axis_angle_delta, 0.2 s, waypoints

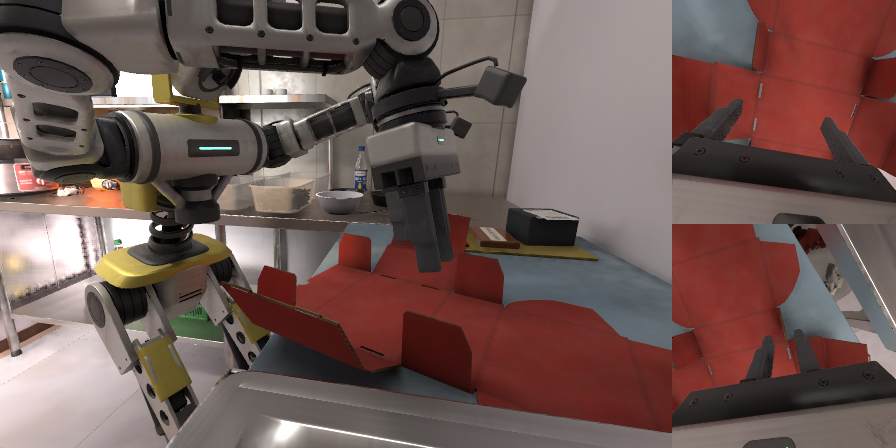R 589 -112 144, 26 -2 -96, -1 -100 2, 28. L 504 68 126, 23 1 -97, -1 -100 -2, 107. Base. Camera 677 -424 249, -53 81 -24, 83 55 1

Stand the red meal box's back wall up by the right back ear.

right position: 3.2 0.8 -3.2; rotation: 0.67 -0.70 0.25 1.0
left position: 1.2 -2.0 -4.5; rotation: -0.41 0.91 0.00 1.4; gripper: 11.0
base: 0.0 0.0 0.0
